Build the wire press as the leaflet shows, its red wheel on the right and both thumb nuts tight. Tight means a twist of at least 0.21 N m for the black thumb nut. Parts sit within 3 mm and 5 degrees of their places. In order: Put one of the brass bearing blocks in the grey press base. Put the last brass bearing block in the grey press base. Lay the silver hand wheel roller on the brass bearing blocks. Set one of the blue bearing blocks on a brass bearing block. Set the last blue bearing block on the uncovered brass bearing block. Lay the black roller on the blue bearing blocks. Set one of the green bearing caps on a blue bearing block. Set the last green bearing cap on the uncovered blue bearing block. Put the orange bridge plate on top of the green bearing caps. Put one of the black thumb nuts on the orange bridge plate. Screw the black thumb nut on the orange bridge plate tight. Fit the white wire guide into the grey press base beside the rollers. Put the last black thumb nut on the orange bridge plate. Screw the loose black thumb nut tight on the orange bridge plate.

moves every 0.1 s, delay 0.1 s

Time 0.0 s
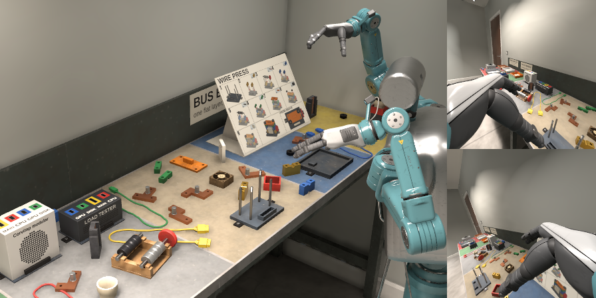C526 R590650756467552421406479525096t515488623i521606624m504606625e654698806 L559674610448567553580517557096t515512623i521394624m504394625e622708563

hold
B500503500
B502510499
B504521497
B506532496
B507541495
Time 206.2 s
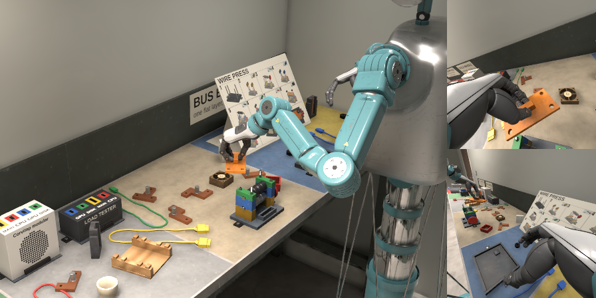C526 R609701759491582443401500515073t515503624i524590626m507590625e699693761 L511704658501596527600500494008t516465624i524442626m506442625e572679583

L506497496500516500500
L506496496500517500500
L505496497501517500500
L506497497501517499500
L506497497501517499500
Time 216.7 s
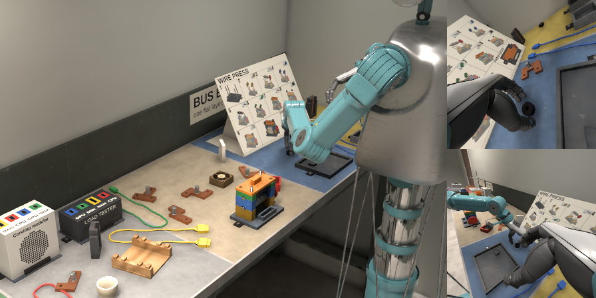C526 R609701759491582443401500515073t515503624i524590626m507590625e699693761 L563743750501600500506500400046t515484625i524423626m507422625e567692654

L500502500
hold
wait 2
Lt500493500i500506500m500505500
hold
Lt500494500i500506500m500505500
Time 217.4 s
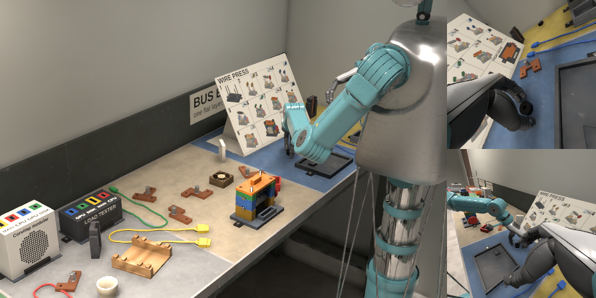C526 R609701759491582443401500515073t515503624i524590626m507590625e699693761 L563745750501600500506500400040t515481625i524426626m507425625e567692654

Lt500495500i500507500m500505500
Lt500495500i500507500m500505500
Lt500495500i500507500m500505500
Lt500495500i500507500m500505500
Lt500500499i500501499m500505500
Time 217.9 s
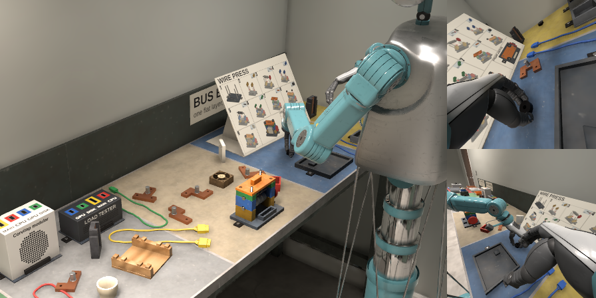C526 R609701759491582443401500515073t515503624i524590626m507590625e699693761 L563745750501600500506500400025t515474625i524434626m507433625e567692654

Lm500505500
Lt500496499i499505499m500500499
Lt501488498i499508499m500502499
Lt501481496i498511498m499505498
L500499500t502483496
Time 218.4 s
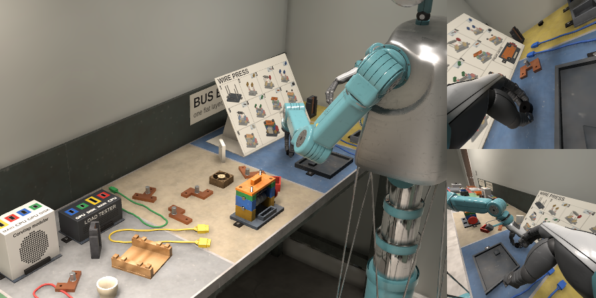C526 R609701759491582443401500515073t515503624i524590626m507590625e699693761 L563745750501600500506500400023t515474624i524436626m507435625e567692654

L500497500m500506498
L500490500
L500481500
L498472497500499500500
L496466492500498500500
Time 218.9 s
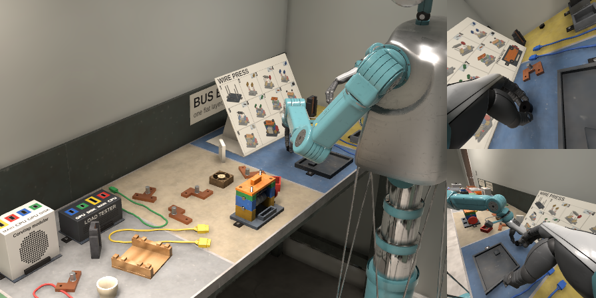C526 R609701759491582443401500515073t515503624i524590626m507590625e699693761 L563739750500600500506500400022t515473625i524436626m507436625e567692654

L492463484500496500500t502483495
L487464476500493500500t502482495i498511496m499507497
L483468468500491500500t502480494i498512496m499508497
L481471463499489500500t502479494i498513496
L480474460499489500500m500508497
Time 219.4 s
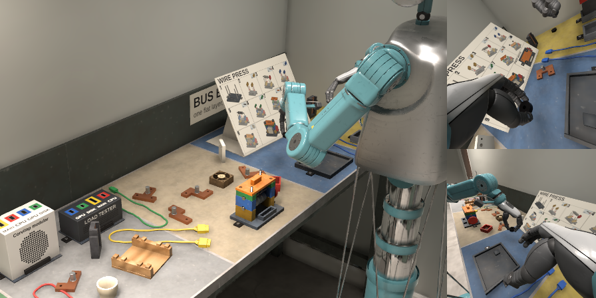C526 R609701759491582443401500515073t515503624i524590626m507590625e699693761 L557721738500600501517501401021t515473624i524436626m506436625e561691646

L479476459499489500500
L479478458500488500500
L478479457500488500500
L479482458499489500500
L480485462499490500500
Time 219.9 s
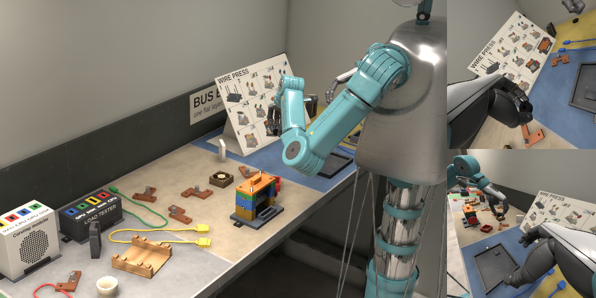C526 R609701759491582443401500515073t515503624i524590626m507590625e699693761 L546709717500600501537501407021t514472625i524436626m506436625e557689628

L484488470499492500500
L488492478499494500500
L493495487
L497498494500499500500
hold
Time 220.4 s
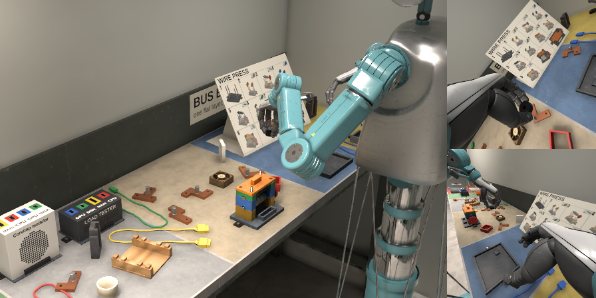C526 R609701759491582443401500515073t515503624i524590626m507590625e699693761 L539705705500600500547500412021t514472625i524436626m506436625e555686617

hold
B499501500
B493507500
B482517499
L500500497 B472525499
B469528499
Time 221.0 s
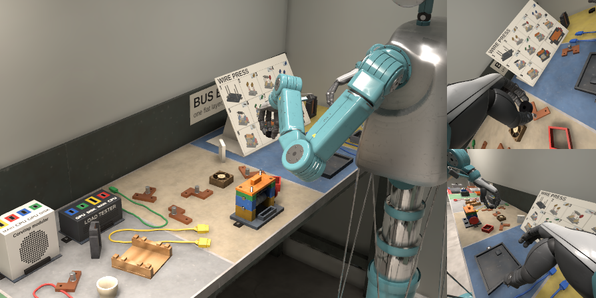C526 R610701755491582443401500515073t515503624i524590626m507590625e699693756 L540705701500600500547500412021t514472625i524436626m506436625e555685612

B474524499
B486514499
hold
hold
hold
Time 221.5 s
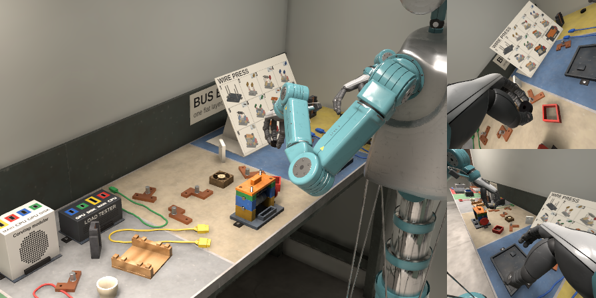C526 R613701739491582443401500516073t515503624i524590626m507590625e702693741 L542705685500600500547501412021t514472625i524436626m506436625e557685597

hold
hold
hold
hold
hold
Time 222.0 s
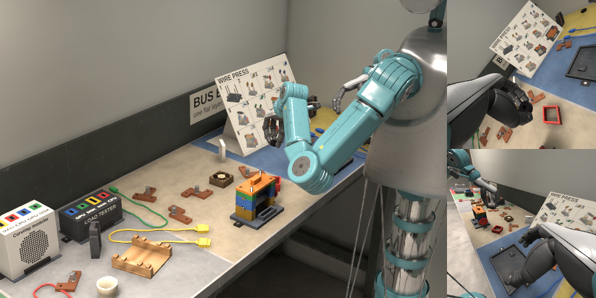C526 R612701740491582443401500516073t515503624i524590626m507590625e702693742 L542705686500600500547500412021t514472625i524436626m506436625e557685598

L500500499
L497500496500499500500
L492501491500497500500
L485504481500493500500
L479507472500490500500
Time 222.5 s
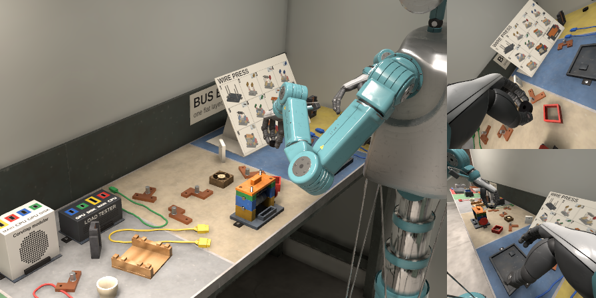C526 R612701740491582443401500516073t515503624i524590626m507590625e702693742 L541705685500600500548500412021t514472625i524436626m506436625e557685596

L475509467500488500500
L475510467500488500500
L479509474500491500500
L486507482500494500500
L493504491
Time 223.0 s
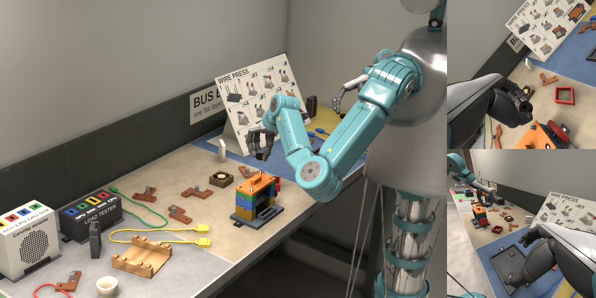C526 R612701740491582443401500516073t515503624i524590626m507590625e702693742 L529709670500600500564500423021t514472625i524436626m506436625e560681582

L497502497499498500500
hold
L500500500500500500500
L501500500
hold
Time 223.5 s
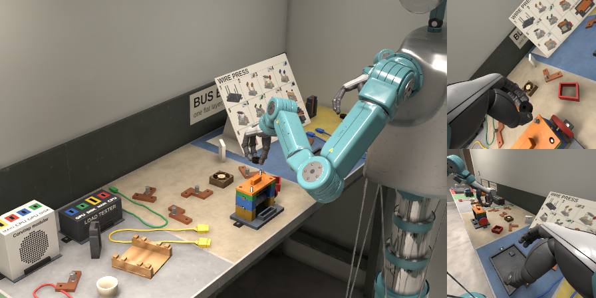C526 R612701740491582443401500516073t515503624i524590626m507590625e702693742 L527710667500600500566500425021t514472625i524436626m506436625e561681581

L501500499
L502500497
L504500494
L506502492
L506504491
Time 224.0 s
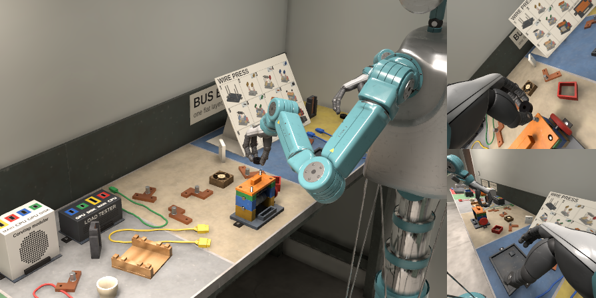C526 R612701740491582443401500516073t515503624i524590626m507590625e702693742 L528710666500600500566500425021t514472625i524436626m506436625e561680579

L505506492
L503507495
L502509498
L500509500
L500509500
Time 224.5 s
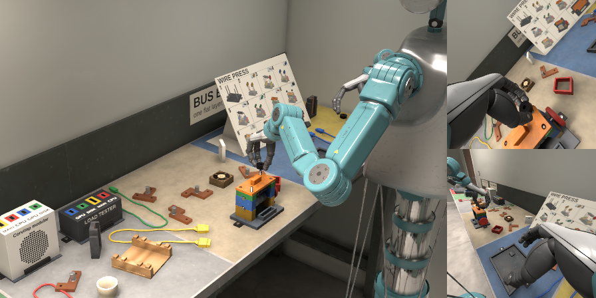C526 R612701740491582443401500516073t515503624i524590626m507590625e702693742 L530713663500600500566500425021t514472625i524436626m506436625e564680575

L500508500t504479494i498513496
L500506500
hold
L501501500
hold
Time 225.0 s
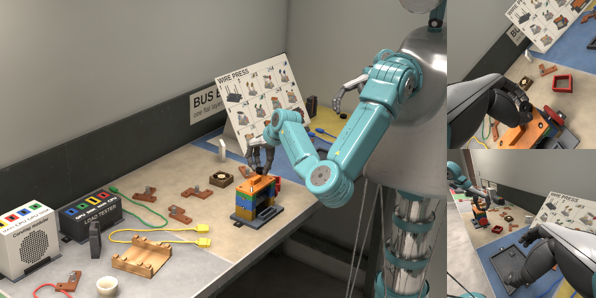C526 R612701740491582443401500516073t515503624i524590626m507590625e702693742 L530717663500600500566500425021t515472625i525437626m506436625e565680575

hold
L501500500500508500500
L501501500500518500500
L501501500500533499500
L501501500499546499500
L501501500500552500500e476477503
